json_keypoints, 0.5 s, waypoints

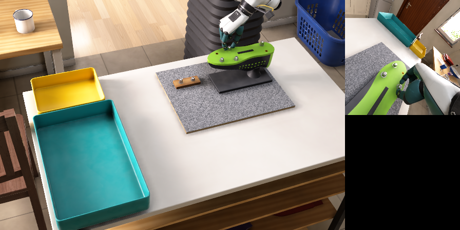R 532 -361 1011, 0 0 -100, 0 -100 0, 8, tips 15 31 124, 16 62 125, 7 45 64, -9 41 57, -22 42 52. Base. Camera 1707 -1240 2097, -62 34 -71, 45 89 4
{"arm": {"points": [532.4, -360.7, 1131.2, 531.8, -346.7, 1011.2, 531.8, -374.6, 1011.2], "thumb": [15.4, 30.7, 124.1], "index": [16.4, 62.0, 125.1], "middle": [6.8, 45.2, 64.3], "ring": [-9.3, 41.3, 57.1], "little": [-21.9, 41.7, 51.8]}, "base": [0.0, 0.0, 0.000]}

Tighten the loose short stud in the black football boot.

{"arm": {"points": [533.1, -360.9, 1130.9, 518.4, -353.6, 1011.0, 547.0, -367.6, 1010.9], "thumb": [15.3, 27.9, 124.2], "index": [15.9, 64.4, 125.1], "middle": [5.8, 43.7, 72.0], "ring": [-9.4, 40.0, 64.9], "little": [-21.8, 39.3, 57.4]}}
